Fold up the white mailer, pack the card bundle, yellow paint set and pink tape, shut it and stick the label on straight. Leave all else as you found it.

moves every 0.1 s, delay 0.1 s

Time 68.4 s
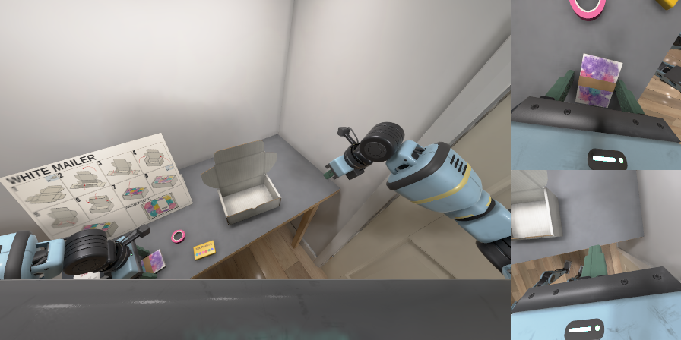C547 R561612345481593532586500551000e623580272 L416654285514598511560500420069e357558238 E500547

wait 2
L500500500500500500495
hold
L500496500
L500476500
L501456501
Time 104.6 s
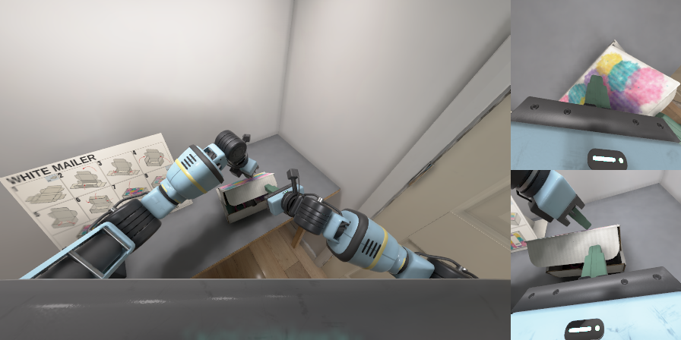C547 R509621339455547576586500551000e602608264 L493629360519594529584500445000e429593291 E500547

R495509511508500505500
R495506511508500505500 L499503499
R496505509506500504500 L499504498
R497505506504500502500 L500505497
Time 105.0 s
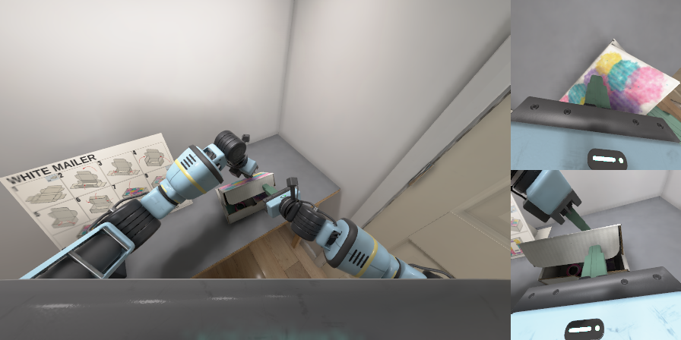C547 R507625343451534580586500552000e600613259 L493629360519594529584500446000e429593291 E500547

R499507502502500501500 L501507496
R501509498 L502509495
R502510497 L502511495
R502510497 L502511495
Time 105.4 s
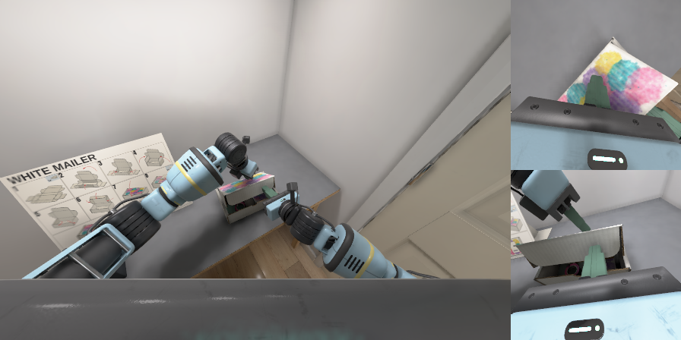C547 R507627343451531581585500552000e598615255 L493630360519594530584500446000e429594291 E500547

R502510497e501502495 L501511495
R502511498e501502495 L501511496
R502511498e500502494 L501511496
R501511498e499503494 L501511496
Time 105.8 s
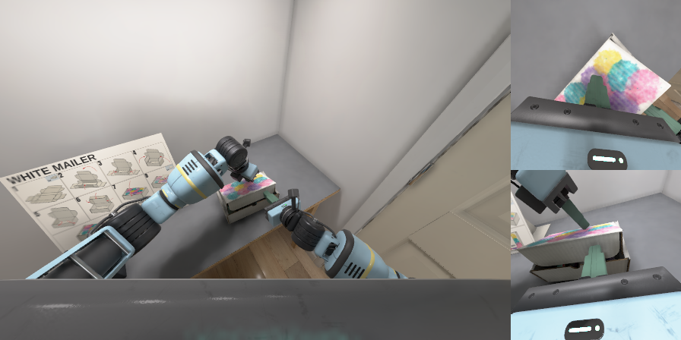C547 R508632340451531581585500552000e599616252 L494633358519594530584500446000e429595290 E500547

R500507500e499502497 L500509497
Re498500500
hold
L501504498
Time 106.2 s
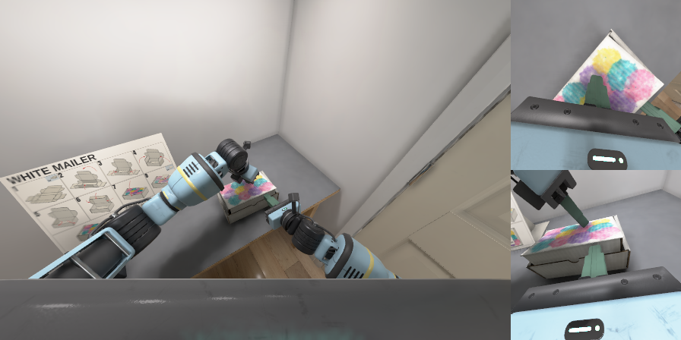C547 R509635339451531581585500552000e599617250 L494635358519594530584501446000e429596289 E500547

hold
R502498500
R510495497 L501504499
R517490495499499499500 L500505500
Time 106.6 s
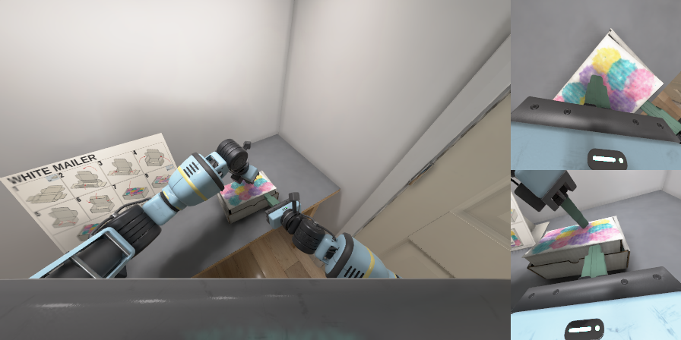C547 R510634339451531581585500552000e599617250 L494635358519594529584500446000e429596289 E500547

R518482499494497496500
R511479508489495493500
R496488523488496493500
R486501530490499494500
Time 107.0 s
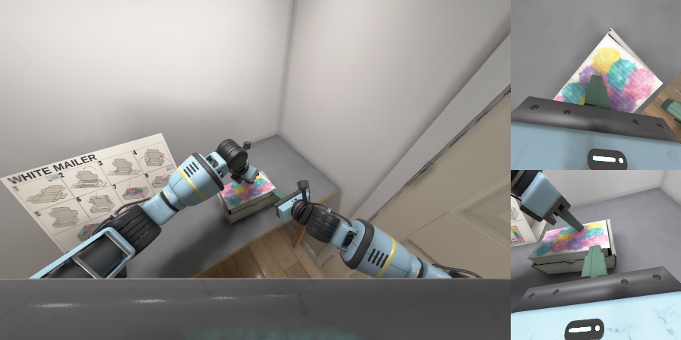C547 R516627341450543575583500556000e609607258 L494635358519594529584500446000e429596289 E500547

R490513517
R499520502498500499500e497502501 L500498500
R503521496 L500483500
R503519497 L495468499501500501530
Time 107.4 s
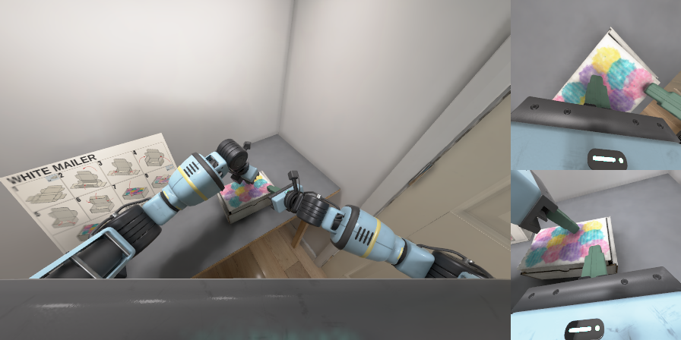C547 R512632347451550572583500556000e605605267 L494635357519594529584500446000e429596289 E500547

R501515498 L479467492502501503500
R500509500 L466476485503504507500
R499504500 L466487484507507514500
R500500499 L470495484510510520500e475492498
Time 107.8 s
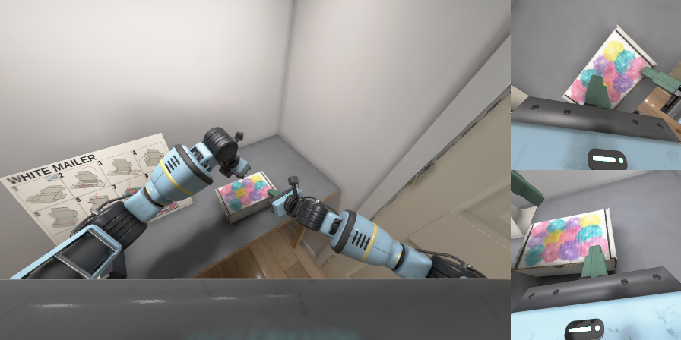C547 R513638346451550572583500556000e604606265 L486622354514594531582506444000e421593289 E500547

R501491500 L471499483511512524500
R501481501499499499500 L470498482512512525500
R500478501497498498500 L472499482512512524500
R501482501495497496500 L473498483511512523500
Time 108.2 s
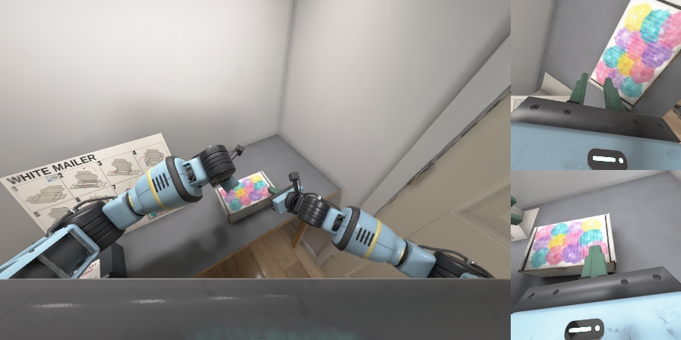C547 R513633346451551571582500557000e605604266 L471621345487586549560546435030e410590288 E500547

R502487502493496495500 L474498484510511522500
R502491502492496494500 L474498484511511522500
R501494502491495494500 L473498482512511524500
R501494503491495493500 L472497481512512525500
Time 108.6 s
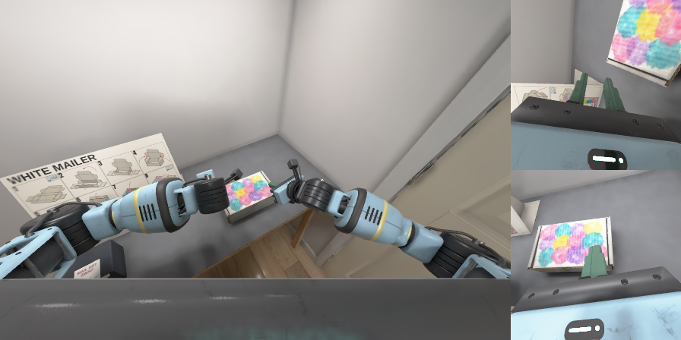C547 R514627347452562562579500561000e607597274 L459620338470568567527573437030e401588285 E500547

R501495503492495493500 L474496482512512523500
R500496504493495493500 L476496483511511522500e481490494
R499497505493495492500 L477497482511510522500e484490495
R499498506493495492500 L477498479510509520500
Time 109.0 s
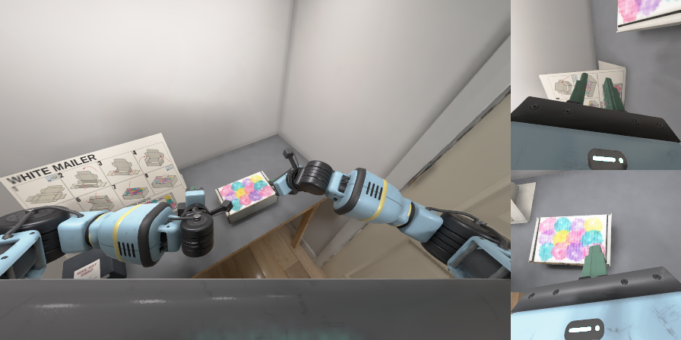C547 R514625349455573552575499567000e606589282 L449618331464546581493585448030e392584282 E500547

R499498507493495492500 L473501470507507514500
R498499506493495492500 L469504461504504508500e471503469
R498499506493495492500 L468506456503503506500e467511453
R499499506493495492500 L468506455503503506500e467512443
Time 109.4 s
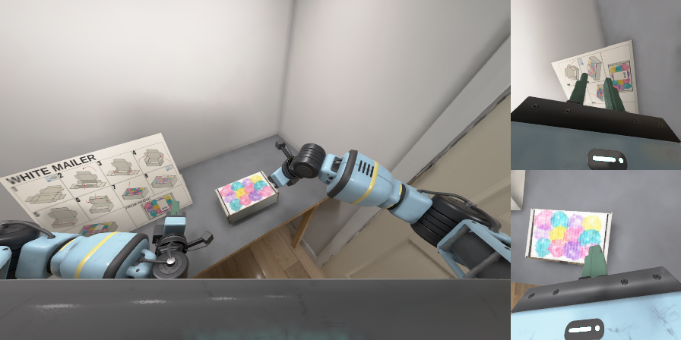C547 R514625352462584539568497573000e601583289 L436618315465528590467586461030e382582273 E500547

R499498507493495492500 L468505456504503506500e469505442
R499499507493495492500 L469506457504503506500e473497444
R499499507493495492500 L470505457503503507500e476490449
R500498507493495492500 L470505457503503506500e480483459
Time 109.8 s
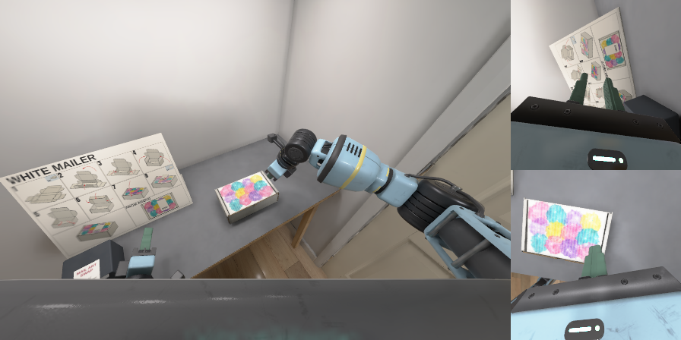C547 R513624355471592527562497578000e594578295 L422621295467520592458584467030e368584248 E500547

R500500506493495492500 L470506457503503506500
R499498507494495492500 L470505458504503506500
R499499507493495492500 L470505458504503506500
R499498507493495492500 L470505457503502506500
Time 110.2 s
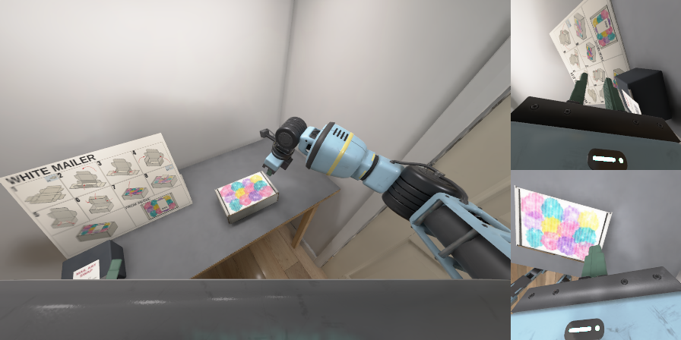C547 R513623357479596517556498583000e585573300 L410622278470514594450582472030e361575232 E500547

R500498507493495492500 L469506457503502506500
R500499506494496493500 L473505463503503505500
L485502480
L496501495
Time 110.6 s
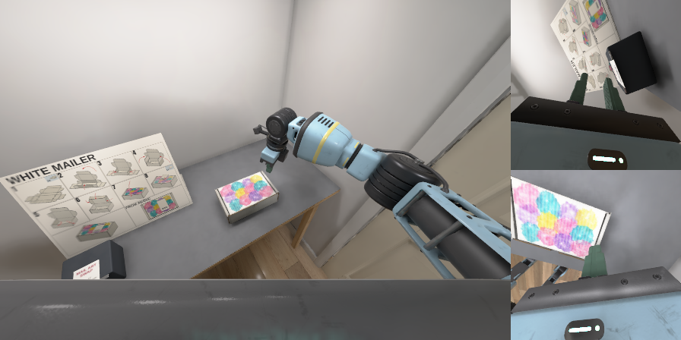C547 R513622360490599505550500587000e574568304 L398625260473507596442578478030e358569224 E500547

R501500501500500500500
hold
L500500500
hold
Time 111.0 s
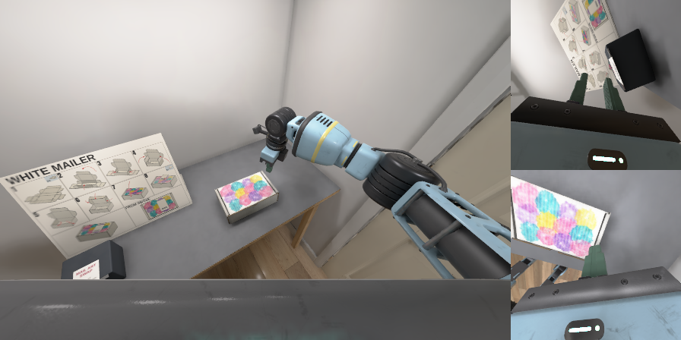C547 R513622361491599505550500587000e573568304 L397625258473506596441578479030e358568224 E500547

hold
R501500499
hold
R500501499
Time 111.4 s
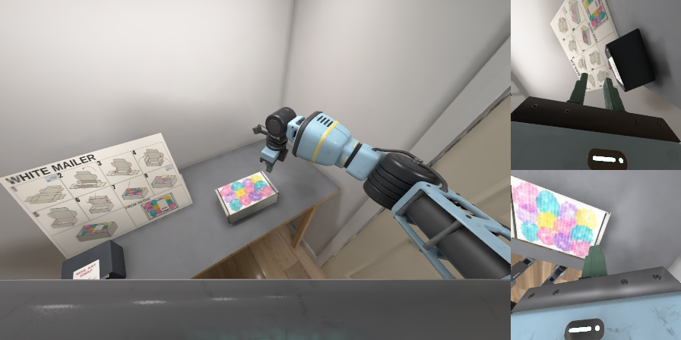C547 R513622360491599505550500587000e574568304 L397625258473506596441578479030e358569224 E500547

hold
hold
L500505501502499491500
L499510501505499482500
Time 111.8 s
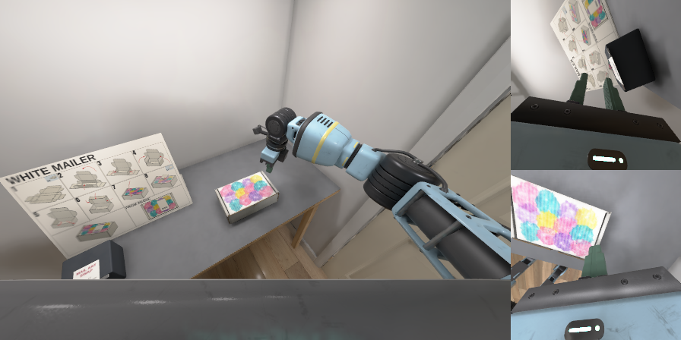C547 R513623360491599505550500587000e574568304 L397625258473506596441578478030e358569224 E500547

L498511501506499478500e502505494
L498511501506498478500
L498511500505498478500
L498511500506499478500
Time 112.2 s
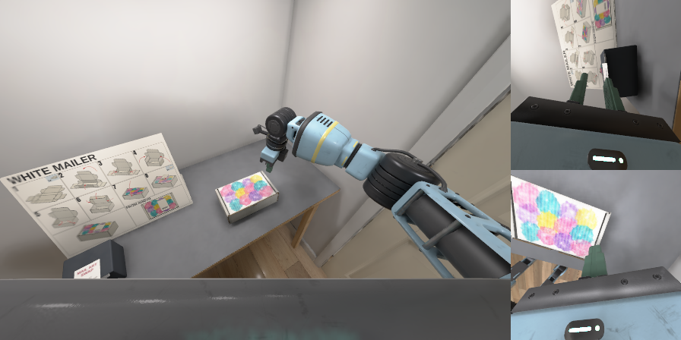C547 R513623361491599505550500587000e574568304 L396630259473506596472595486030e359572223 E500547

L498511501506499478500
L498511502505499480500
L494509508503499488500
L491506513
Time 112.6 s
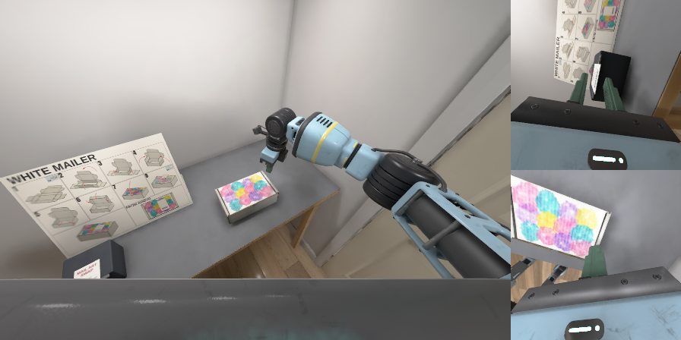C547 R513623361491599505550500587000e574568304 L395635260473506596502600494030e360574223 E500547

L490503514
L492501512500500500470
L496500507
hold
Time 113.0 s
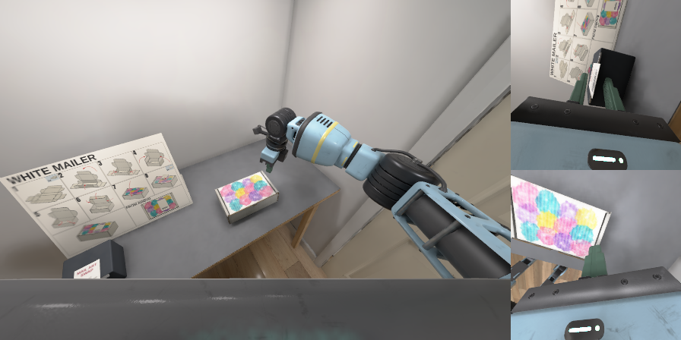C547 R513623361491599505550500587000e574568304 L391636265473506596504600495030e359573224 E500547

hold
hold
hold
hold
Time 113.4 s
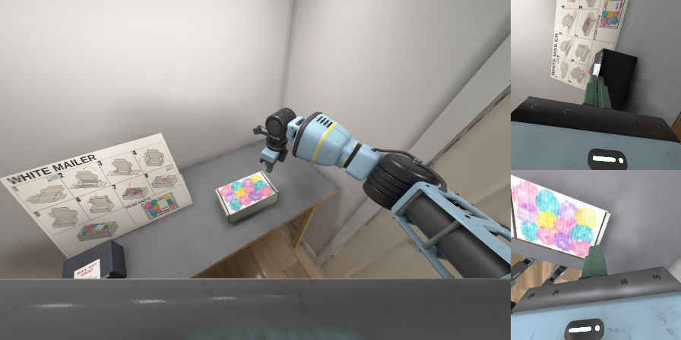C547 R513623361491599505550500587000e573568304 L391636266473505596503600496000e359572224 E500547

hold
L500498500497500499500
L500492500496500498500
L499483501496500497500
L500475503495500497500
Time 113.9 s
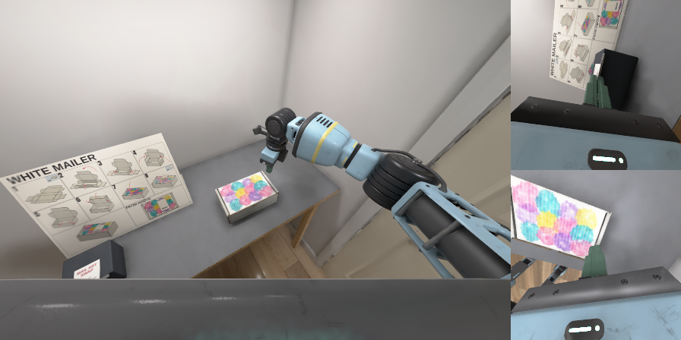C547 R513623361491599505550500587000e574568304 L391635266473507596504600494000e358570224 E500547

L510467507497500498500
L522466512
L532479520500501500500
R500500500 L539494528
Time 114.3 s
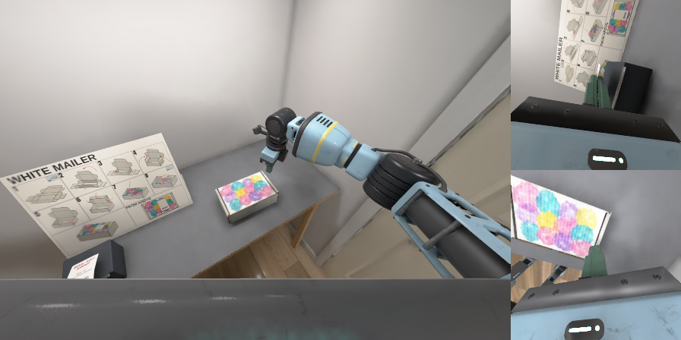C547 R513623361491599505550500587000e574568304 L394623268473513595508599488000e356559223 E500547

L542500531501501500500
L542501530e513541521
L542502530501502500500
L544502531
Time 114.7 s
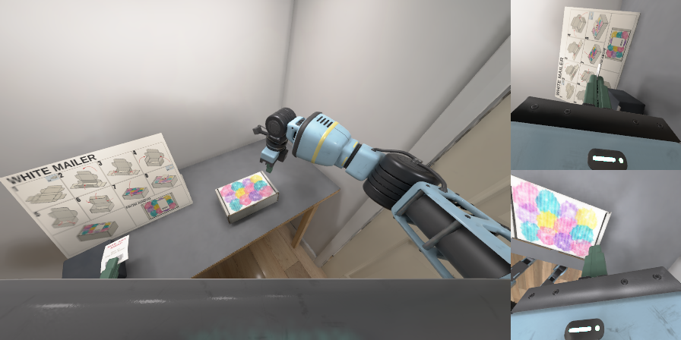C547 R513623361491599505550500587000e574568304 L413620282474513596508599489000e360574229 E500547

L544502531500501501500
L544502531500501501500
L544502531500502500500e531533529
L544502531
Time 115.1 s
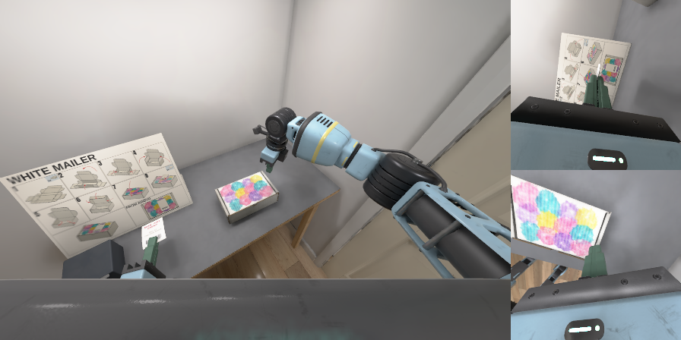C547 R513623361491599505550500587000e574568304 L432621296476512596506599489000e371592240 E500547

L543501532500501500500e536530519
L543501531501501500500
L542502529500502500500
L541502529500502500500
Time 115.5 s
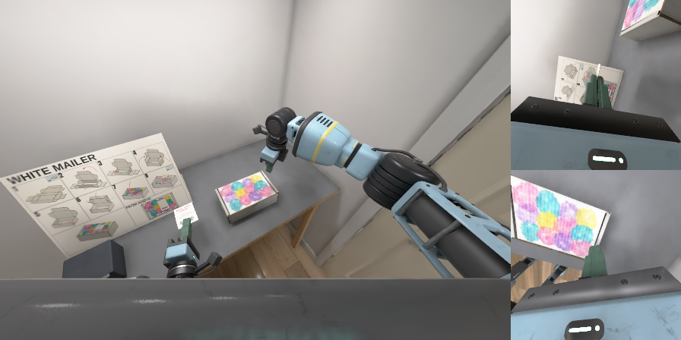C547 R513623361491599505550500587000e574568304 L452621310478511597506599490000e387606250 E500547

L542502530
L543502531500501500500e541511525
L543502531500502500500e541507525
L544502531e541504522
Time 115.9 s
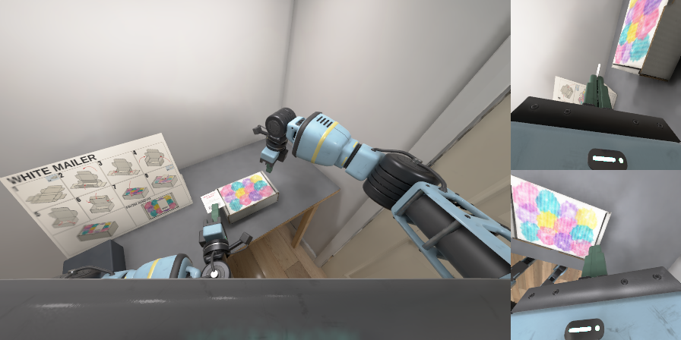C547 R513623361491599505550500587000e574568304 L468622322479511597506599490000e405612261 E500547

L544501531500502500500
L543501531
L542503530500501500500
L538502527500502500500
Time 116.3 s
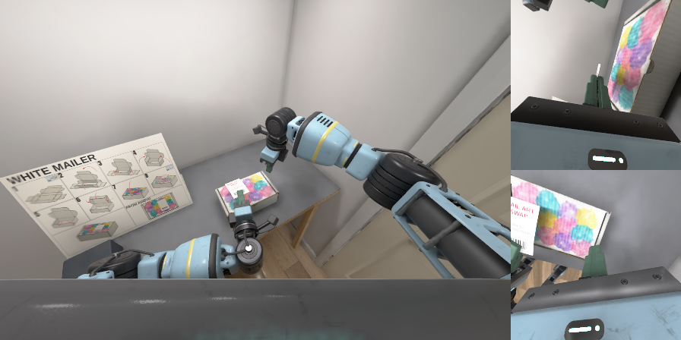C547 R513623361491599505550500587000e574568304 L490623337481510598505599491000e424613269 E500547

L523501516
hold
hold
L499501499500500500500
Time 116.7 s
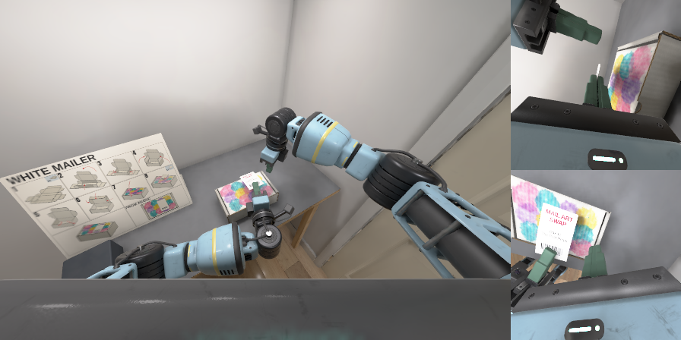C547 R513623360491599505550500587000e574568304 L500623345483510598505599491000e435612273 E500547

L500501500
hold
R497501500 L499502500
R482504498 L499513501500499500500e502500500
